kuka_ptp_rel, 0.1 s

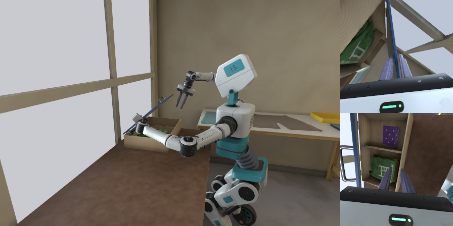R joints 143 6 -108 76 -51 81 137, 471 34 286, 32 10 -94, -90 -27 -34, 29. L joints 72 74 -64 81 -20 46 -122, 613 332 240, 64 -76 -8, 56 39 73, 20. Torso joints 203. Base. Camera -213 1297 631, 50 -82 -27, -85 -52 0

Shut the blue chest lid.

L: PTP_REL {A1 -1.61, A2 0.82, A3 0.55, A4 1.19, A5 0.74, A6 -0.25, A7 -3.78}
L: GRIP(19.6)
